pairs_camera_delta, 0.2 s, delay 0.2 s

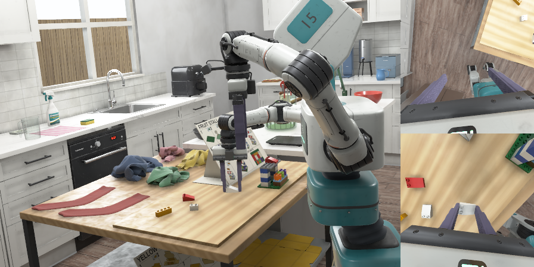R 123 211 1835, 7 98 20, 99 -5 -13, 47. L 114 14 1298, 8 98 20, 12 -21 97, 128. Base. Camera 657, -8 -98 -20

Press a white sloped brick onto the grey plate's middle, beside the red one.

R: position x=+61 y=-53 z=+57 rotation rx=+0.8 ry=+8.2 rz=+1.2 grip=-11 | base forward=+0 left=+0 turn_left=+0.0
